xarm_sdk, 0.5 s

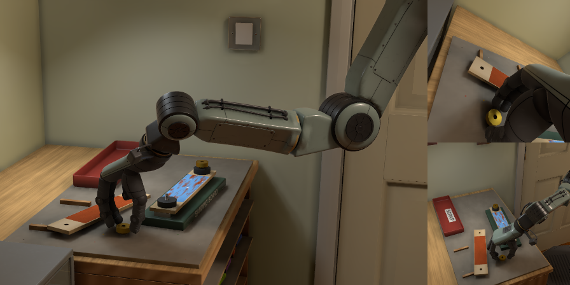R 577 362 885, 0 0 -100, 98 -19 0, 37, tips 19 28 148, 31 84 149, 8 85 150, -13 50 73. Camera -189 1415 1407, 46 -85 -27, -88 -48 2
arm.set_servo_cartesian([576.6, 361.6, 884.8, -179.8, 0.2, 79.3])
arm.set_gripper_position(273)
arm.move_thumb(19.1, 28.1, 148.1)
arm.move_index(30.7, 83.7, 149.3)
arm.move_middle(7.9, 84.8, 149.6)
arm.move_ring(-13.5, 50.1, 73.0)

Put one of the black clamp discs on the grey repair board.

arm.set_servo_cartesian([554.7, 314.6, 942.5, -180.0, 0.0, 79.3])
arm.set_gripper_position(350)
arm.move_thumb(19.0, 22.7, 148.2)
arm.move_index(30.7, 90.0, 149.3)
arm.move_middle(7.9, 89.6, 149.6)
arm.move_ring(-13.5, 48.5, 79.6)
